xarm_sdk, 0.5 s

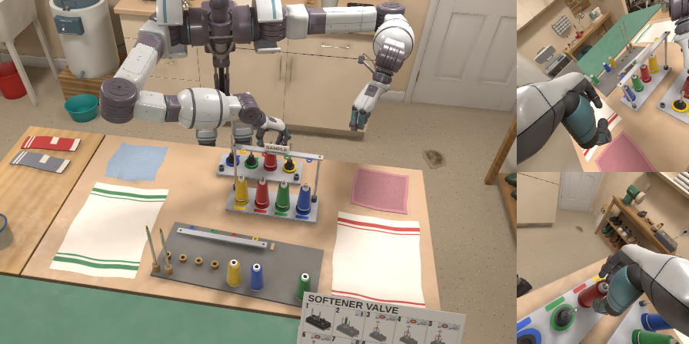R 367 167 138, -1 -3 -100, -25 97 -3, 52, tips 21 22 153, 33 94 154, 9 94 154. L 524 454 335, 0 0 -100, -77 64 0, 15, tips 24 -33 134, 26 -82 136, 8 -55 93. Base. Camera 1786 -71 1372, -71 9 -69, 12 99 1
right.set_servo_cartesian([367.2, 166.9, 138.0, -178.5, -0.8, -165.4])
right.set_gripper_position(369)
right.move_thumb(21.3, 21.8, 152.9)
right.move_index(33.3, 93.8, 154.1)
right.move_middle(9.1, 93.7, 154.2)
left.set_servo_cartesian([524.3, 454.2, 334.9, 179.9, 0.0, -129.8])
left.set_gripper_position(105)
left.move_thumb(23.8, -33.5, 133.6)
left.move_index(25.6, -82.5, 135.6)
left.move_middle(8.5, -54.5, 92.9)
base.move(0.0, 0.0, 0.0)

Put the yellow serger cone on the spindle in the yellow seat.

right.set_servo_cartesian([377.8, 158.3, 248.6, -178.5, -0.8, -169.2])
right.set_gripper_position(367)
right.move_thumb(21.4, 21.4, 153.0)
right.move_index(33.3, 94.1, 154.2)
right.move_middle(8.7, 94.1, 154.1)
left.set_servo_cartesian([524.0, 454.2, 335.0, 179.9, 0.0, -129.8])
left.move_thumb(23.9, -33.0, 133.4)
left.move_index(25.3, -82.4, 135.5)
left.move_middle(8.4, -54.6, 93.0)
base.move(0.1, 0.0, 0.0)
